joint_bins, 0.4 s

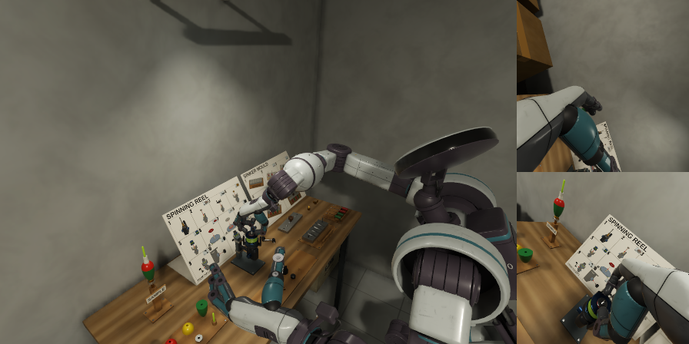R joints 131 15 -86 105 61 -84 74, 708 190 164, 1 0 -100, 96 28 1, 15, tips 24 33 133, 26 83 135, 9 54 91. L joints 29 43 74 134 89 -75 100, 450 531 409, 68 -72 12, -72 -65 24, 119, tips 21 14 152, 30 -130 154, 6 -130 154. Torso joints 294. Base. Camera 170 866 817, 54 -73 -41, -81 -58 -3

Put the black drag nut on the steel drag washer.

129 128 129 128 129 127 127 32 128 128 128 128 128 128 128 128 129 128 128 128 128 128 128 128 255 128 128 128 128 128 128 128 128 128 128 128 128 128
